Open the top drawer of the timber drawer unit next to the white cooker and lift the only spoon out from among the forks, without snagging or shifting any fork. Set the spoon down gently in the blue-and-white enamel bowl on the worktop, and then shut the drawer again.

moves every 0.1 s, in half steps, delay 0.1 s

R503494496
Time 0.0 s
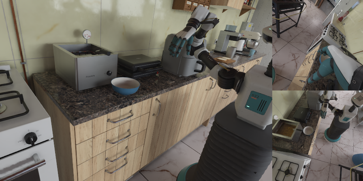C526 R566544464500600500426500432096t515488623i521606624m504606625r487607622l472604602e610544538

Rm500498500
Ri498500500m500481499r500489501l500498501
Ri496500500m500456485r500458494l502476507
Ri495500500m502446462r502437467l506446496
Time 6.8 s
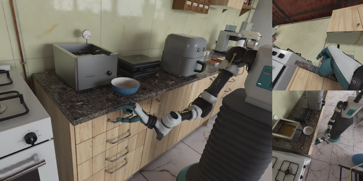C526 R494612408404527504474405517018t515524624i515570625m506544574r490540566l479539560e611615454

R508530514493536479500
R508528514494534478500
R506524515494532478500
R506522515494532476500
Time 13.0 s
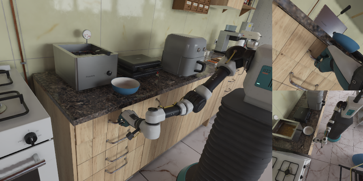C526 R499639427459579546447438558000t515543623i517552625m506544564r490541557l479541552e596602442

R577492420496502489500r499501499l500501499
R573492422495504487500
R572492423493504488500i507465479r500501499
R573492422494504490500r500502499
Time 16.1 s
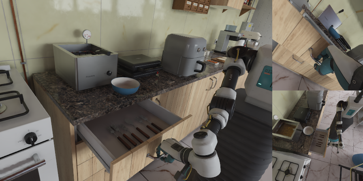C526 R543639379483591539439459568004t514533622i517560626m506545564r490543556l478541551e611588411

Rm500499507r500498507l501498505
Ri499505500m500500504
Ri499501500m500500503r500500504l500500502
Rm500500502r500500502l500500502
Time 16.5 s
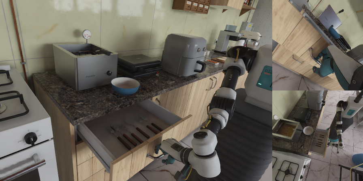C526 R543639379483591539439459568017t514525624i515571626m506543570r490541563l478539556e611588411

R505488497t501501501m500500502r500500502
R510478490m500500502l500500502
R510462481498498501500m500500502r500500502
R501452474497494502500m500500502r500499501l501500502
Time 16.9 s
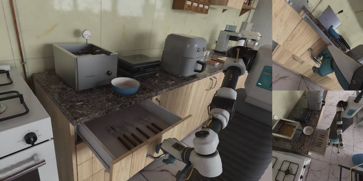C526 R544636377483591538439460568016t515526625i515570626m506543572r490541565l478539559e612588410

R477440467495488503500m500500502
R452432460492482507500m500501502
R434426456491478512500
R428426458491474517500
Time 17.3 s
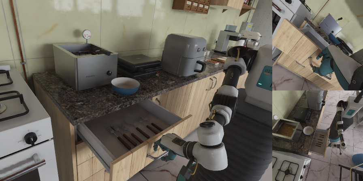C526 R533622368473591531433459562016t515526625i515570626m506544574r490540566l479539560e609582408

R427430460495472519500
R428436465498472524500
R433450471502472529500
R441466480504474532500
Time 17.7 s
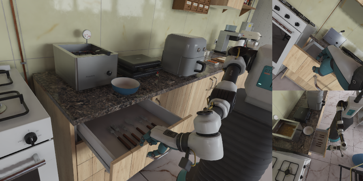C526 R520611362456587524429450550016t515526625i515570626m506544574r490540566l479539560e604576407

R448476485508474535500
R457484489508476535500
R465486487508476535500
R471486489507476533500
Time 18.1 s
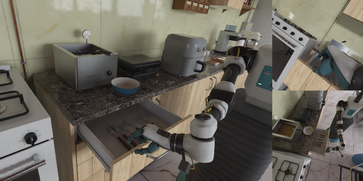C526 R509608359434573519435433536016t515526625i515570626m506544575r490540566l479539560e605579409

R474484487507476533500
R477482488505474534500
R480480484506472531500
R481480483506472531500
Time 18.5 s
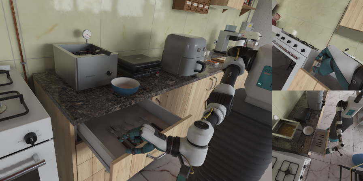C526 R502604355416554507448417519016t515526625i515570626m506544575r490540566l479539560e606584411

R484474479507470528500
R487474480506468527500
R486472483506468524500
R486470483506466522500
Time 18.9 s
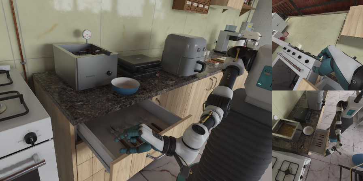C526 R498599351408539491461408506016t515526625i515570626m506544575r490540566l479539560e606588414

R484468484509464520500
R482470487510464517500
R480472493512464514500
R477474499513462511500
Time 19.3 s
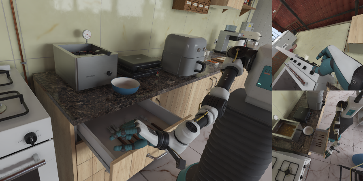C526 R495594347409531473470405492016t515526625i515570626m506544575r490540566l479539560e604592419

R474476510516462507500
R473484522518464504500
R474492535521464500500
R477500545521466497500
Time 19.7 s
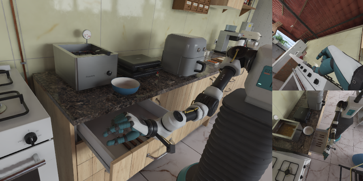C526 R489592350417533455477406474016t515526625i515570626m506544575r490540566l479539560e598595429

R481508556523468492500
R489516566525470488500
R497526577528472484500
R504534585528474484500
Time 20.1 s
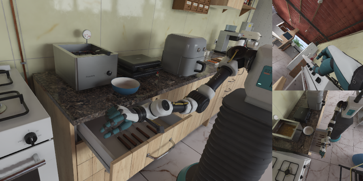C526 R486596363431548446478414454016t515526625i515570626m506544575r490540566l479539560e592599442

R512540587529478482500
R520544589529482479500
R528546587530488476500
R533544584530496476500
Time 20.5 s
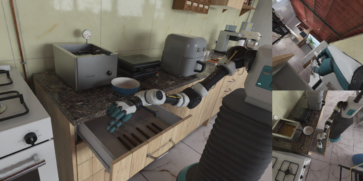C526 R490607381446567449473429435016t515526625i515570626m506544575r490540566l479539560e591603459

R538538580532504475500
R540532576532510475500
R543524572529514479500
R545522569528520480500
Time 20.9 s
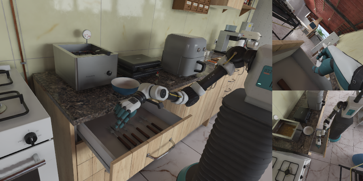C526 R498615397456584468459450424016t515526625i515570626m506544575r490540566l479539560e594607470

R546520566528524480500
R547520563528526480500
R549522562529526482500
R551524563527524483500
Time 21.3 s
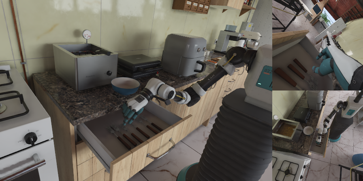C526 R508621413466594494439473426016t515526625i515570626m506544575r490540566l479539560e599610475

R555526566526524481500
R557528569528524480500
R548540558524520482500
R536558540518512488500
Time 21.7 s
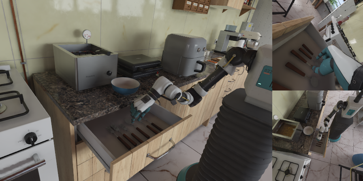C526 R518626425477597512427491433016t515526625i515570626m506544575r490540566l479539560e604613479

R521560521509506492500
R511546508
R504522500
hold
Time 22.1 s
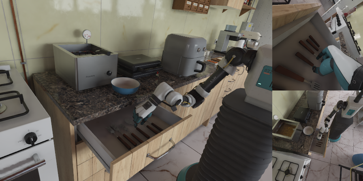C526 R521636428481597517425497434016t515526625i515570626m506544575r490540566l479539560e609615480

hold
R502496499
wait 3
R502500499
R502504499501500502500
R503508501
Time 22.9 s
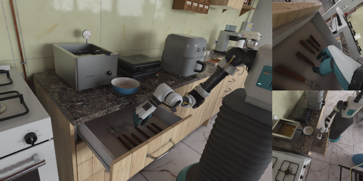C526 R521637428481597517425497434016t515526625i515570626m506544575r490540566l479539560e609616479

R503508501501498502500
R501508502
R502508499
R502508499
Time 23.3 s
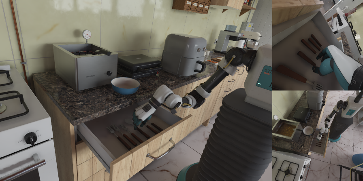C526 R520640428480596517425496434016t515526625i515570626m506544575r490540566l479539560e610616480

R502508499
R503506501
R503504501
R503504501
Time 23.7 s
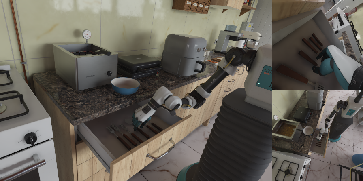C526 R520642428480596517425497434016t515526625i515570626m506544575r490540566l479539560e610616480

R502504499
R502496499
Rt500501500
hold
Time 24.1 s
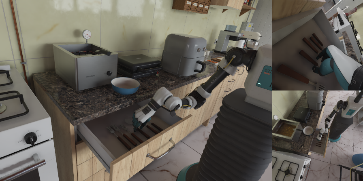C526 R520642428480596517425497434016t515526625i515570626m506544575r490540566l479539560e610616479

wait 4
R504498500
Rt500506500i500493500
hold
Rt501506500i501493500
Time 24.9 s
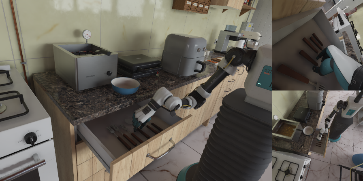C526 R521642428480596517425496434011t514529625i515567627m506544575r490540566l479539560e611616479

Rt500506500i501493500
R500498500t500505500i501494500
Rt501506500i501493500
Rt501503499i501495499
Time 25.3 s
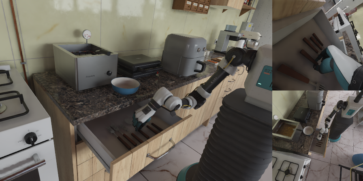C526 R520642428480596517425496434002t514534625i516559627m506544575r490540566l479539560e611616479

Rt501509497i501490496m500500498r500500499l500500499
Rt502516494i503484493m500500497r500500497l500500497
Rt502520493i503481492m500500497
Rm500500497r500500497l501500497
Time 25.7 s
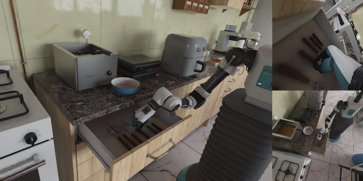C526 R520642428480596517425496434000t514535625i517557626m506544572r490540563l479539557e611616479

Rt503516495i502484494m500500497r500500497
Rt503510497i502489496m500500497l501501498
Rt503509497i501490497m500500497r500500497l500500498
Rm500500497l500500498
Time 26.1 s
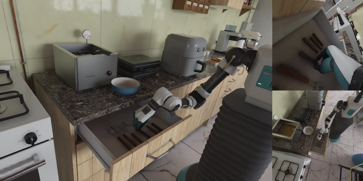C526 R520642428480596517425496434001t514535625i517557626m506544569r490540561l479540555e611616480

Ri501490497m500500497r500501497l500500498
R503492498m500500497l500501498
R504482500
R505470497
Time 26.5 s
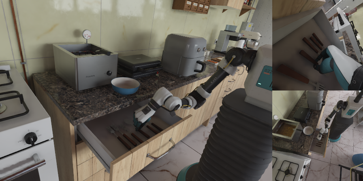C526 R521641428480596517425497434001t515535624i516558626m506544565r490541558l479540552e610616480

R509458492m500501499r500502499l500501499
R517444481
R529424470
R533408468
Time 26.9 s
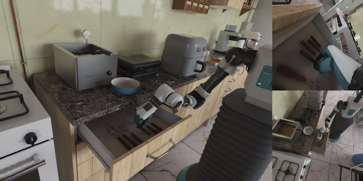C526 R522633425480596517425496434001t515535624i516558626m507545564r490542557l478541551e609616476

R527394474
R516386484t501511497i501488496
R508382493t502513496i502486495r499501499
R503382501t501511497i502488496m500500499
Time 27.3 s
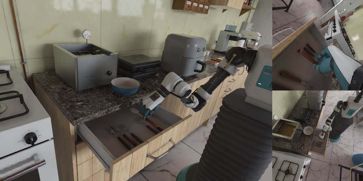C526 R527610421480596517425496434001t515535624i516557626m507545564r490543556l478541551e603613466

R497382506500504500500t501509498i501490497
R486392517500514500500
R472410532500526500500t502510497i502490497
R463432544502536499500m500500501
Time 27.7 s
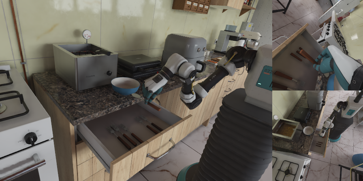C526 R524589424481596519420496440002t515535625i516557626m507545563r490543556l478541551e591604461

R457446549500540500500
R457456549497540499500
R458464551493540499500t501509497
R459474550488538500500
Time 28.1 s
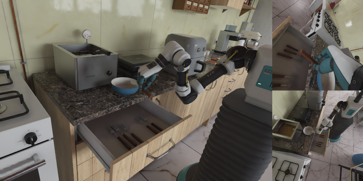C526 R516581433487597521408496461001t515535625i516558627m507545564r490543556l478541551e583596462

R461482549484536500500
R460488548482534501500
R463490548481534499500
R462492547479534500500
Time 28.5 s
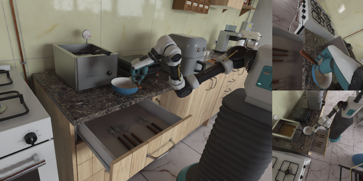C526 R507579444493599512401494489001t515535624i516557627m507545564r490543556l478541551e578591472

R462492547479534500500
R465494547479534500500
R465492547479534500500
R467492544482532501500
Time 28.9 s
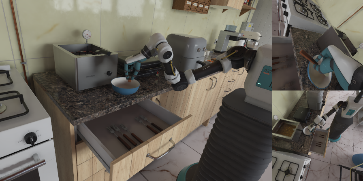C526 R499578453494600499401495513001t515535624i516557627m507545564r490543556l478541551e576586483

R470492540484528500500
R478494531488522500500
R486494519491516500500
R494496510
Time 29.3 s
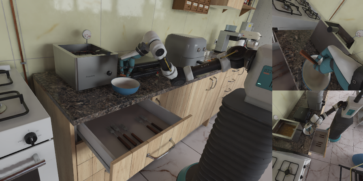C526 R494578459494599490405497530001t515535624i516557627m507545564r490543556l478541551e575582487

R500494504498504501500
R503496501
hold
hold
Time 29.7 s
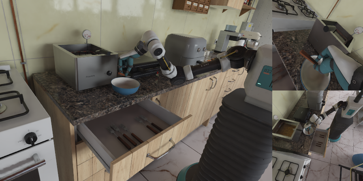C526 R493578460493599490405497532001t515535624i516557627m507545564r490543556l478541551e575582487

R503504501
R503516501
R503536498
R503550496
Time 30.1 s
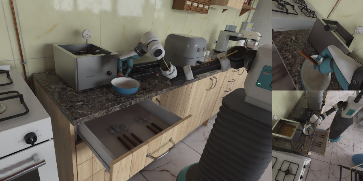C526 R493580460493599490405497532001t515535624i516557627m507545564r490543556l478541551e576584489

R503554496
R503546498
R503530498
R503518498
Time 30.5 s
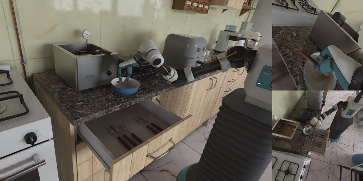C526 R493591459493599490405497531001t515535624i516557627m507545564r490543556l478541551e579588492

R502510499
R503508501t501507498i500492497
Rt500502499i500497499
R503498501t500499500i500501500
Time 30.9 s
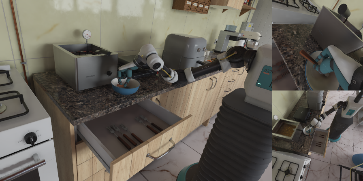C526 R493594459493599490405497531002t515534624i516557626m507545564r490543556l478541551e580588492

Rt500497500i500503500
Rt500496500i500505500
Rt500492500i499509499m500500502r500498503l500499502
Rt500497500i499506499m500497505r500499503l501498505
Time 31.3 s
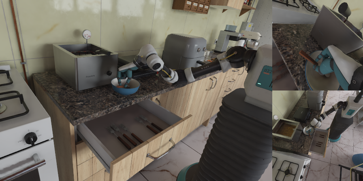C526 R493594459493599490405497531008t514530624i516561626m507545564r490543556l478541551e580588492

Rm500499504r500498507l500499504
Rt501501500m500498505r500500504
Ri500499500m500499504r500500504l500500502
Rr500500502
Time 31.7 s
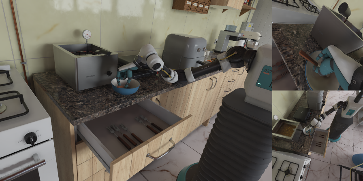C526 R493594459493599490405497531011t515528624i515566625m507543570r490541562l478540556e580588492

Rm500500502r500500502l501500502
Rm500501502r500500502
Rl501500502
R503490498t500499500i500501500r500499501
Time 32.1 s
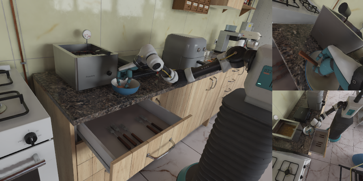C526 R493594459493599490405497531011t515528624i515566625m507543573r490541565l479540558e580588492

R503478498m499501501
R503458496499498503500t500496500i500504500l500499501
R503436494500496504500
R505432476498490508500
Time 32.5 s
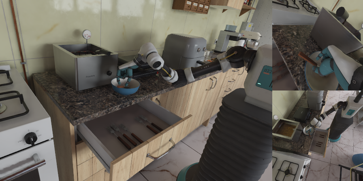C526 R493587459492599489405496530016t515525625i515569625m506544574r490540566l479539560e578586490

R508448449494480515500
R507468430493472520500
R505478424492466523500
R501484424491466521500
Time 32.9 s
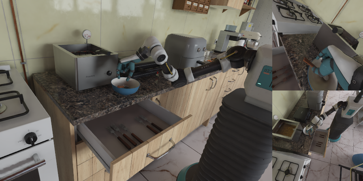C526 R493580447483597483402485514018t515524625i515570625m506544574r490540566l478539560e578588486

R497486426490464519500
R491488427490464519500
R486490430490464519500
R479494429488464520500
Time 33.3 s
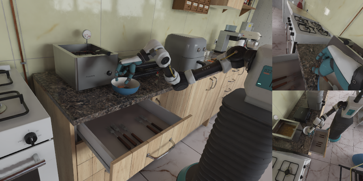C526 R491578433476594474404474494018t515524625i515570625m506544574r490540566l478539560e579590482

R475498431488466520500
R470500434488466520500
R466502434489466522500
R462502436488468523500
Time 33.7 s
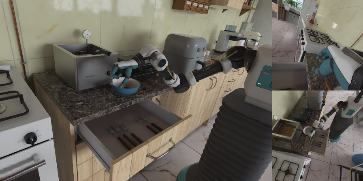C526 R485578419472588461412460474018t515524625i515570625m506544574r490540566l478539560e578590476

R461504439488468523500
R462504444486472524500
R463502450485474527500
R469500453482480526500
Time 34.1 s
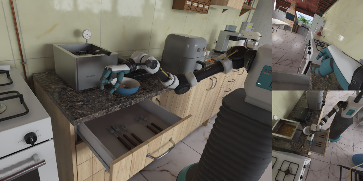C526 R476579407468579448427445461018t515524625i515570625m506544574r490540566l478539560e576588469

R475496455482482526500
R483494452482486526500
R490492449482492529500
R501496440480500530500
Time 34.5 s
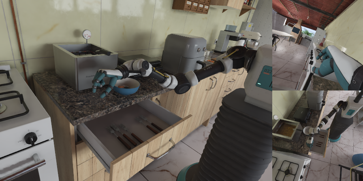C526 R470579396461564434445426461018t515524625i515570625m506544574r490540566l478539560e575585464

R511502430477506529500
R518512421476514527500
R521520419476522523500
R524522425478528517500
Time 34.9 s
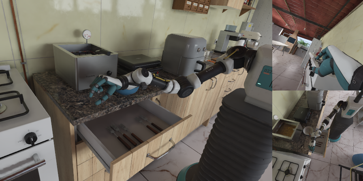C526 R472581380445545430457412478018t515524625i515570625m506544574r490540566l478539560e580590454

R527522434480532513500
R531518441481534511500
R532514447482536508500
R536508454481538506500
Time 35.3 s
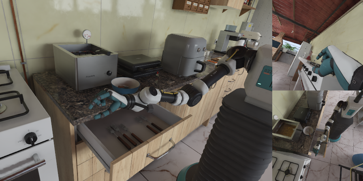C526 R475585369429532437461408496018t515524625i515570625m506544574r490540566l478539560e588594440

R538508461483540503500
R541506466485540502500
R541502470487538498500
R544502476487538493500
